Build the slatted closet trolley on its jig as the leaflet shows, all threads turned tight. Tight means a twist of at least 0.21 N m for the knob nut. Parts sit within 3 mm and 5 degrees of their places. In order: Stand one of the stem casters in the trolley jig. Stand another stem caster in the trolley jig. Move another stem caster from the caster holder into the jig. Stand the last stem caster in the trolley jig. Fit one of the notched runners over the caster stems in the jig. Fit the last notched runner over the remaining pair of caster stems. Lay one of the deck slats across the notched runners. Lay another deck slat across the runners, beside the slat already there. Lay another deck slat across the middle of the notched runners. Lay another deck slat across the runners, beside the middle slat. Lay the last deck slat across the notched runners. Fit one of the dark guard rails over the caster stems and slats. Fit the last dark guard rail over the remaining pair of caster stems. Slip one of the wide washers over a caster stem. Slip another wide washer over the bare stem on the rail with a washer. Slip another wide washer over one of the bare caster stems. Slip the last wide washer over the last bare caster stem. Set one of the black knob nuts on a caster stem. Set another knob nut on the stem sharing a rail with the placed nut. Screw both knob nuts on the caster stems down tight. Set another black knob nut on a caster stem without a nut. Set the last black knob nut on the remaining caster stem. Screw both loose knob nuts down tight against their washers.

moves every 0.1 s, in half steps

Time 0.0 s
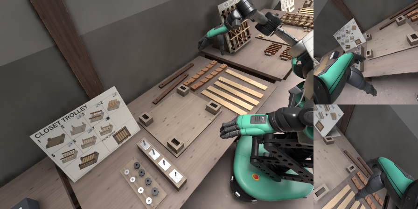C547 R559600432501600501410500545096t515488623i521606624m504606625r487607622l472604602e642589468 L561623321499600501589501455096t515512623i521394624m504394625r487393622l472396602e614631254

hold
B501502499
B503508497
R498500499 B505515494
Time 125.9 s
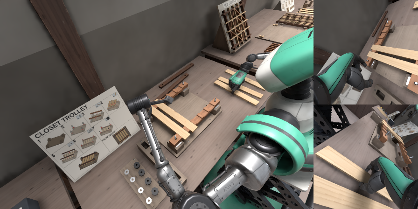C547 R613681440498600501423499437022t515521624i514572625m506544565r490541557l479540553e706616427 L474633359500600502515502401030t515484624i515422625m506456574r490460566l479461560e509615263

R466448483501498498500m500501498r499501499l500501498
R441444473
R423446469502498497500
R416450465r500501499l500501499
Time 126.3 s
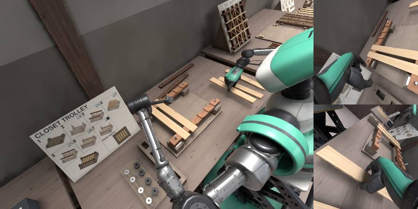C547 R602670435499600502424501436022t515521624i514572625m506545563r490542557l478541551e700617434 L474633359500600502515502401030t515484624i515422625m506456574r490460566l479461560e509615263

R413450462502500497500e430504560
R414450463
R414450463503498499500
R413452462503498499500
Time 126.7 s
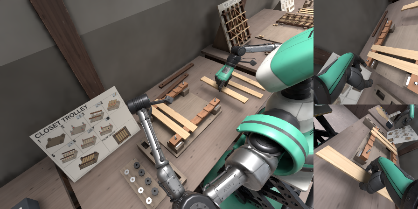C547 R584660426502600503424503435022t515521624i514572625m506545563r490542556l478542551e682617446 L474633359500600502515502401030t515484624i515422625m506456574r490460566l479461560e509615263

R413450462503498499500
R413452462503500499500e397476530
R411462461503500499500
R408476459504498498500
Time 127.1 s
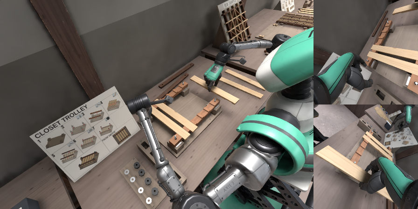C547 R562650417504600505425506434022t515521624i514572625m506545563r490542556l478542551e660613453 L474633359500600502515502401030t515484624i515422625m506456574r490460566l479461560e509615263

R406492458 L500500500
R403502459501498498500e390488495
R403508459503500499500e391488486
R401508458503500499500e393490479
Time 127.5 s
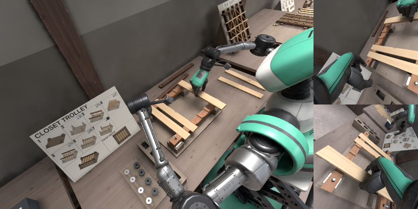C547 R544650409506600506426509433022t515521624i514572625m506545563r490542556l478542551e635611452 L474633359500600502515502401030t515484624i515422625m506456574r490460566l479461560e509615263

R401510458503498499500e394496470
R403510459503498499500e399494461
R407512461503498499500
R414516463503498499500
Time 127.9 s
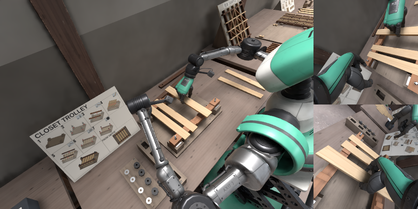C547 R521652398509599508427512433022t515521624i514572625m506545563r490542556l478542551e613610443 L474633359500600502515502401030t515484624i515422625m506456574r490460566l479461560e509615263

R440526475
R468532487502500501500t501523494r500501500
R488526497
hold
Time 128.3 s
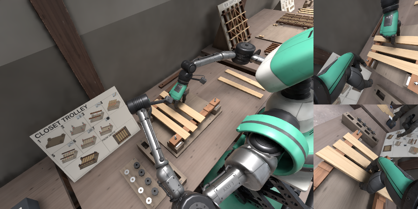C547 R515658395509599509427513433022t515521624i514572625m506545563r490543556l478542551e605612437 L474633359500600502515502401030t515484624i515422625m506456574r490460566l479461560e509615263

R500502500
hold
hold
hold
R502500501
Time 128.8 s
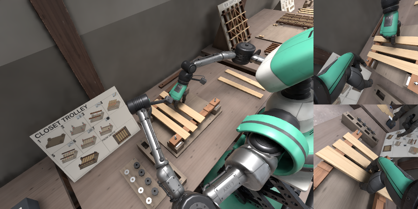C547 R515658395509599509427513433022t515521624i514572625m506545563r490543556l478542551e605612438 L474633359500600502515502401030t515484624i515422625m506456574r490460566l479461560e509615263

R501504503500498500500
R501508503498498499500
R502508501498498499500
R500508500
